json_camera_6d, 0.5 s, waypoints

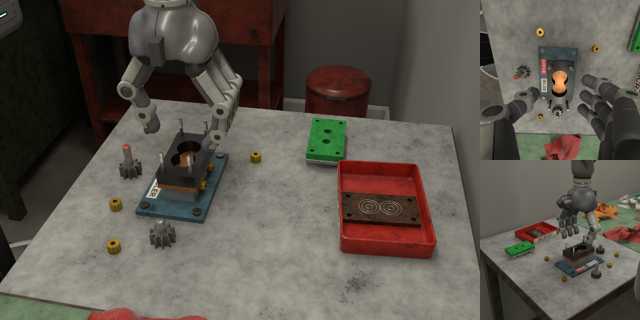R -81 -53 729, 3 80 60, 98 10 -19, 71, tips 0 -48 175, 30 46 178, 0 46 178, -30 46 178. Base. Camera 512, -3 -80 -60
{"arm": {"position": [-0.081, -0.053, 0.729], "rotation": [0.214, -0.593, 0.776, 0.976, 0.103, -0.191], "gripper": 0.071, "thumb": [0.000, -0.048, 0.175], "index": [0.030, 0.046, 0.178], "middle": [0.000, 0.046, 0.178], "ring": [-0.030, 0.046, 0.178]}, "base": [0.000, 0.000, 0.000]}

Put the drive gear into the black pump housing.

{"arm": {"position": [-0.081, -0.067, 0.718], "rotation": [0.214, -0.593, 0.776, 0.976, 0.107, -0.187], "gripper": 0.072, "thumb": [0.000, -0.049, 0.175], "index": [0.030, 0.046, 0.178], "middle": [0.000, 0.047, 0.178], "ring": [-0.030, 0.047, 0.178]}, "base": [0.000, 0.000, 0.000]}
